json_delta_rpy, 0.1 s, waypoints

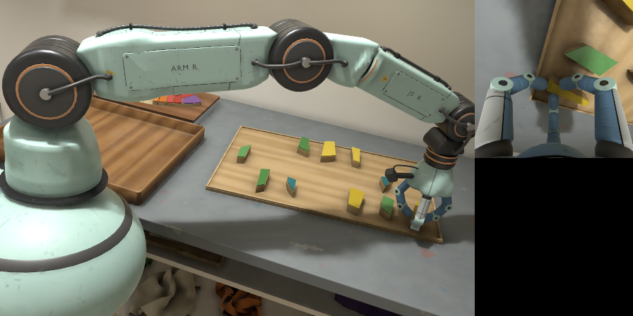R 336 -604 23, 0 1 -100, 100 -7 0, 21, tips 0 -19 132, 16 9 133, -16 9 133. Base. Camera -535 -459 600, 82 25 -51, 35 -93 10

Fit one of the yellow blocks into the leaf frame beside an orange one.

{"arm": {"position": {"x": -0.1, "y": 0.0, "z": 0.1}, "grip": 0.04, "thumb": {"thumb_x": 0.0, "thumb_y": -0.3, "thumb_z": 0.1}, "index": {"index_x": -2.1, "index_y": -1.3, "index_z": -0.5}, "middle": {"middle_x": 2.2, "middle_y": -0.2, "middle_z": -0.5}}, "base": {"forward": 0.7, "left": 0.0, "turn_left": 0.0}}
